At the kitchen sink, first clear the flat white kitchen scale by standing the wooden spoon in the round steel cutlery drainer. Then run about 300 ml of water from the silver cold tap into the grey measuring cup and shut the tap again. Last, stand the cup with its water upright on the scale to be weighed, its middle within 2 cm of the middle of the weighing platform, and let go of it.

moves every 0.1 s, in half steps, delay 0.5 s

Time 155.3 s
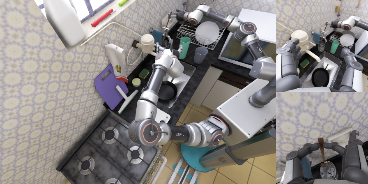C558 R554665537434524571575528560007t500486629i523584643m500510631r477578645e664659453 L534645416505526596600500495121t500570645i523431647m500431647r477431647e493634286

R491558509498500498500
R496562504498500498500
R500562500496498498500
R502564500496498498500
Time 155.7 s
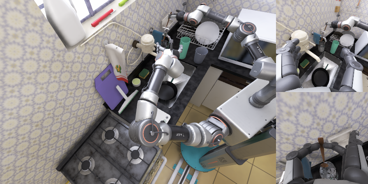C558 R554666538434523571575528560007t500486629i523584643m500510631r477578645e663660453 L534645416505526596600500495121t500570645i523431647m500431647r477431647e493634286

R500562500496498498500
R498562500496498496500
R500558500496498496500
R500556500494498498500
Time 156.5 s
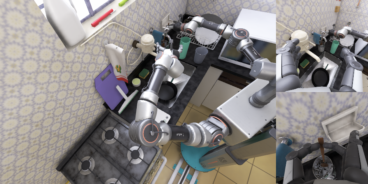C558 R552693540433529568574527561007t500486629i523584643m500510631r477578645e661672455 L534645416505526596600500495121t500570645i523431647m500431647r477431647e493634286

hold
hold
hold
R500500500t500503499i500502499m500495498
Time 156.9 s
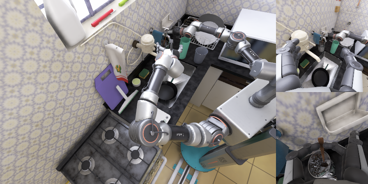C558 R552705540433533567575528560007t500486629i523584643m500510631r477578645e660678455 L534645416505526596600500495121t500570645i523431647m500431647r477431647e493634286

Rt500500499i500501500m500499500
Rt500499500m500501500
Rt500498500m500502500
Rt500497500i500499500m500503500
Rt500493500i500508495m500508500r500511494
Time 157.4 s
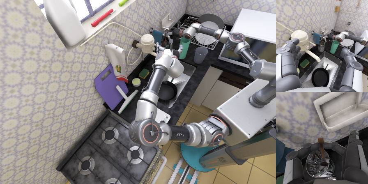C558 R552707540433534566574528561007t500486629i523584643m500510631r477578645e660680456 L534645416505526596600500495121t500570645i523431647m500431647r477431647e493634286

Rt500490500i500511492m500511500r500516491
Rt500493500i500514490r500519488
Ri500509493r500514490
Rr500510493
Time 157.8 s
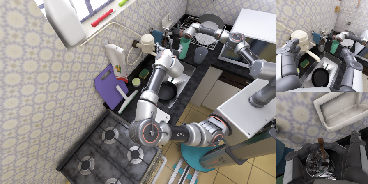C558 R552707540433534566574528561008t500485629i523584643m500511631r477578645e660680456 L534645416505526596600500495121t500570645i523431647m500431647r477431647e493634286

Rt500499500i500504497r500506495
Ri500504496
Ri500504497
Rr500501499
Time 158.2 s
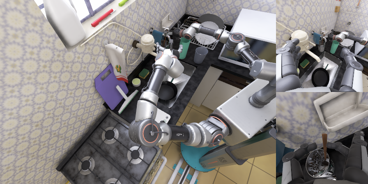C558 R552707540433534566574528561026t500477629i523592638m500520631r477592637e660680456 L534645416505526596600500495121t500570645i523431647m500431647r477431647e493634286

hold
hold
hold
hold
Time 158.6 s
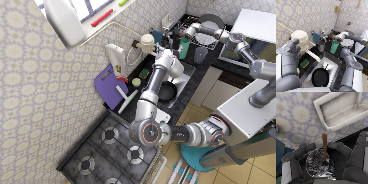C558 R552707540433534566574528561029t500475629i523599632m500522631r477602630e660680456 L534645416505526596600500495121t500570645i523431647m500431647r477431647e493634286

R509494491e512476503
R524482476e538452505
R539468461500500498500e560448506
R547462453e572450503
R548454447500502496500e570454501
R544448443500502494500e564456497
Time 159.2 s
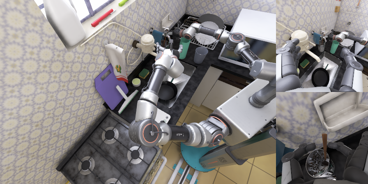C558 R552707540433534566574528561030t500475629i523602629m500523631r477602629e660680456 L534645416505526596600500495121t500570645i523431647m500431647r477431647e493634286

R540440441501504490500
R540434439503504488500
R541428437503504486500
R539426435503506486500
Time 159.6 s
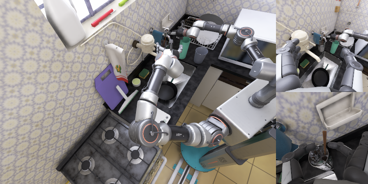C558 R559702533433534567575527561030t500475629i523602629m500523631r477602629e671669456 L534645416505526596600500495121t500570645i523431647m500431647r477431647e493634286

R539424433505506484500
R539420433505506482500e526440474
R535422434503506482500e520438471
R534428440503506484500e518446471
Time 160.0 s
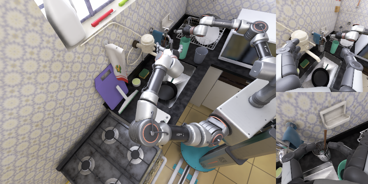C558 R569689520437536569578521559030t500475629i523602629m500523631r477602629e685659455 L534645416505526596600500495121t500570645i523431647m500431647r477431647e493634286

R530440450503506488500
R521454461503504490500
R512472477503502492500
R505488492
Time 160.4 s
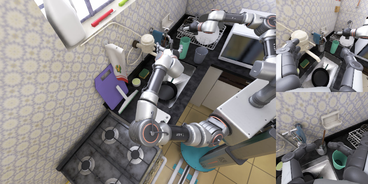C558 R577674507444539573581512557030t500475629i523602629m500523631r477602629e693647450 L534645416505526596600500495121t500570645i523431647m500431647r477431647e493634286

hold
hold
hold
L521518514500504500500
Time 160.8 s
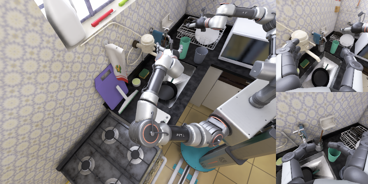C558 R585659494451542577585501553030t500475629i523602629m500523631r477602629e696638445 L534645416505526596600500495121t500570645i523431647m500431647r477431647e493634286

L542540527500508500500
L559558542498512500500
L573570551498514502500
L578574554498514502500e509494593
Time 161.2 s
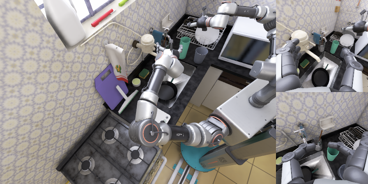C558 R586657493452542577585499553030t500475629i523602629m500523631r477602629e697637444 L534645416505526596600500495121t500570645i523431647m500431647r477431647e493634286

L579576552498516500500e509508601
R500500498 L581576552500516500500e504526607
L581576552500516500500e506538609
L578576554498516500500e512546607
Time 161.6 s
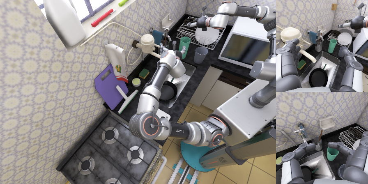C558 R585657493452542577585499553030t500475629i523602629m500523631r477602629e696637444 L542653421510527596599500489121t500570645i523431647m500431647r477431647e494632294

L578576554498514500500e517552603
L579576552500514500500e521556600
L575574551500514500500
L573574551500514500500
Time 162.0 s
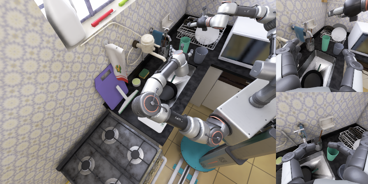C558 R586657493452542577585499553030t500475629i523602629m500523631r477602629e696637444 L561670433522528594597500477121t500570645i523431647m500431647r477431647e496634317

L569574551500514502500
L567574549500512502500e541558573
L563574547500512500500e537570565
L559574546500510500500e532584556
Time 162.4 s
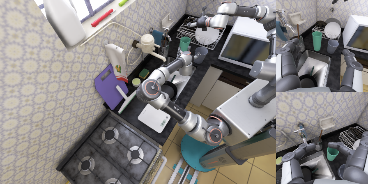C558 R586657493452542577585499553030t500475629i523602629m500523631r477602629e696637444 L579687445532529590594500466121t500570645i523431647m500431647r477431647e500644340

L553574546500508500500e536592553
L545574543500506500500e533598542
L537576541500506500500e532596534
L527578538e529598522
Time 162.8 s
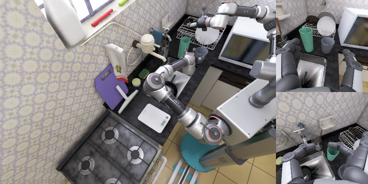C558 R585657493452542577585499553030t500475629i523602629m500523631r477602629e696637444 L595703456542530586590500456121t500570645i523431647m500431647r477431647e508657359

L522576536e529604514
L516566531e526580508
L508552523e526556508
L503528512e514532503
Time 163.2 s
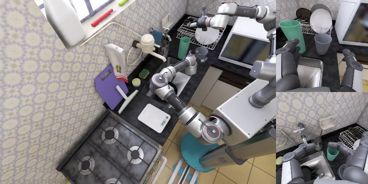C558 R586657493452542577585499553030t500475629i523602629m500523631r477602629e696637444 L608720466548531582586500450121t500570645i523431647m500431647r477431647e516677370

Le504514500
hold
hold
hold
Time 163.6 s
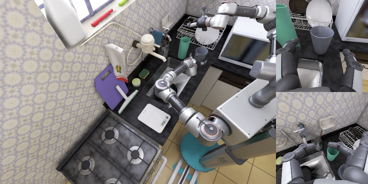C558 R586657493452542577585499553030t500475629i523602629m500523631r477602629e696637444 L614736474549531581586500448121t500570645i523431647m500431647r477431647e523696375

hold
L511508517
L522514534
L527516542500500502500
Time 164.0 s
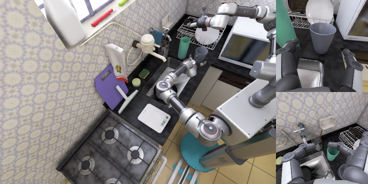C558 R586657493452542577585499553030t500475629i523602629m500523631r477602629e696637444 L614739476549531582586500449121t500570645i523431647m500431647r477431647e525700375

L527514542
L525514538
L524512536e553500522
L522508536e549496518
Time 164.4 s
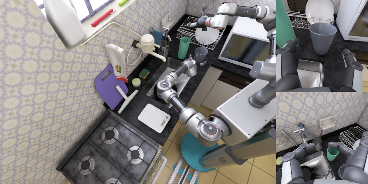C558 R585657493452542577585499553030t500475629i523602629m500523631r477602629e697637444 L616741478549531582586500449121t500570645i523431647m500431647r477431647e526700376

L522506534
L520504531
L518502529
L518502527
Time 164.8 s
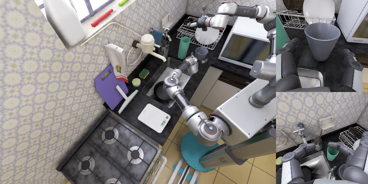C558 R586657493452542577585499553030t500475629i523602629m500523631r477602629e696637444 L622744487549531581586500448121t500570645i523431647m500431647r477431647e538698381

L516502525
L509498517
hold
L498500500
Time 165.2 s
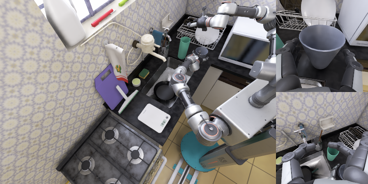C558 R586657493452542577585499553030t500475629i523602629m500523631r477602629e696637444 L626745494549531581586500448121t500570645i523431647m500431647r477431647e549695386

hold
hold
hold
Lt500495500i500505500m500505500r500505500
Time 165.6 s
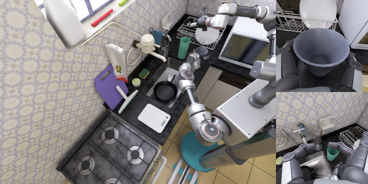C558 R586657493452542577585500553030t500475629i523602629m500523631r477602629e696637444 L629745499549531581586500448121t500570645i523431647m500431647r477431647e560691388

hold
Li500505500m500505500r500505500
Lt500498500i500504500m500504500r500504500
Lt500498500i500504500m500504500r500504500
Lt500498500i500504500m500504500r500504500
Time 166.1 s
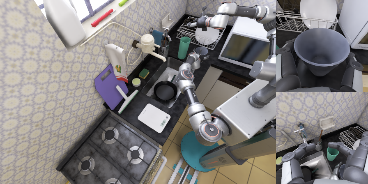C558 R586657493452542577585499553030t500475629i523602629m500523631r477602629e696637444 L629745499549531582586500449121t500570645i523431647m500431647r477431647e560691388

Lt500497500i500504500m500504500r500504500
Lt500497500i500504500m500504500r500504500
Lt500497500i500505500m500505500r500505500
Lt500497500i500505500m500505500r500505500
Lt500496500i500505500m500505500r500505500
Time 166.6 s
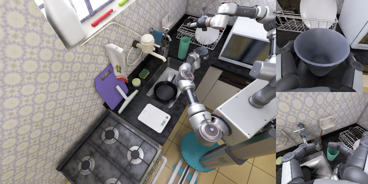C558 R586657493452542577585499553030t500475629i523602629m500523631r477602629e696637444 L629745499549531582586500449107t500564645i523440647m500440647r477440647e560691388

Lt500496499i500505500m500505500r500505500
Lt500501499i500505500m500500499r500500499
Lt500497500i500501500m500501500r500501500
Lt500491501i500502500m500503500r500503500
Lt500484502i500505501m500507501r500507501
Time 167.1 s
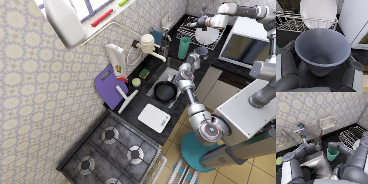C558 R586657493452542577585499553030t500475629i523602629m500523631r477602629e696637444 L629745499549531582586500449098t500561646i523445647m500445647r477445647e560691388

Li500506501
Lt500484501i500510501m500510501r500510501
Li500510500
Li500509500
hold
